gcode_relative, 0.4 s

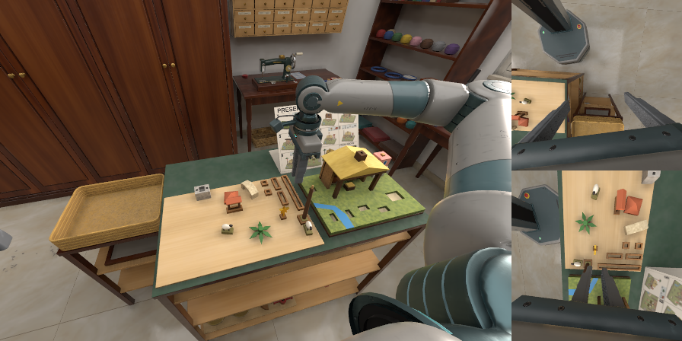R 487 -368 1008, 0 -1 -100, 95 -31 0, 22. L 462 317 1150, 0 0 -100, 0 100 0, 128. Base. Head -27 41. Camera 130 -38 1448, 67 -34 -66, -45 -89 0

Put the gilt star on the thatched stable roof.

T1 G91 G1 X-0.4 Y18.8 Z-45.0 A-0.2 B0.1 C3.2 S22.0
